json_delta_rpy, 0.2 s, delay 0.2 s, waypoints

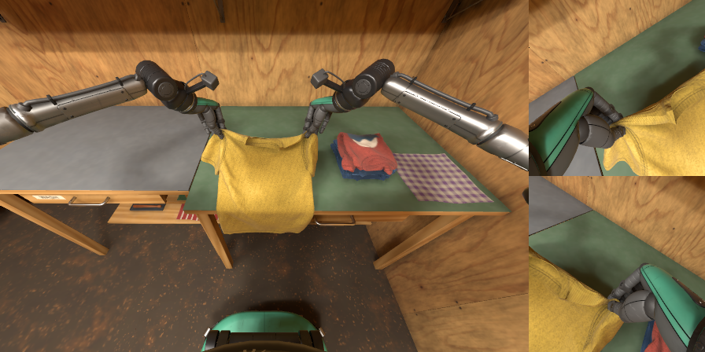R 606 -135 982, -4 25 -97, 99 15 0, 0, tips 16 42 124, 21 53 127, 3 47 125, -12 47 122, -28 49 109. L 606 134 979, -4 -25 -97, -99 16 0, 0, tips 16 -40 124, 23 -51 126, 2 -50 125, -13 -47 122, -28 -49 110. Base. Head 0 40. Camera 138 0 1294, 68 0 -74, 0 -100 0

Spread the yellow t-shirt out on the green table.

{"right": {"position": {"x": 0.5, "y": -0.4, "z": -0.6}, "rotation": {"roll": 0.0, "pitch": 0.1, "yaw": 0.0}, "thumb": {"thumb_x": 2.8, "thumb_y": 30.5, "thumb_z": -15.8}, "index": {"index_x": -2.5, "index_y": -22.5, "index_z": -10.1}, "middle": {"middle_x": 1.9, "middle_y": -7.9, "middle_z": -4.5}, "little": {"little_x": 0.1, "little_y": 0.0, "little_z": 0.0}}, "left": {"position": {"x": 1.1, "y": -0.1, "z": -0.6}, "rotation": {"roll": 0.0, "pitch": 0.1, "yaw": 0.0}, "thumb": {"thumb_x": 3.0, "thumb_y": -30.1, "thumb_z": -15.7}, "index": {"index_x": -4.3, "index_y": 20.5, "index_z": -9.9}, "middle": {"middle_x": 2.3, "middle_y": 9.2, "middle_z": -5.2}}, "base": {"forward": 64.9, "left": -1.1, "turn_left": -0.1}}
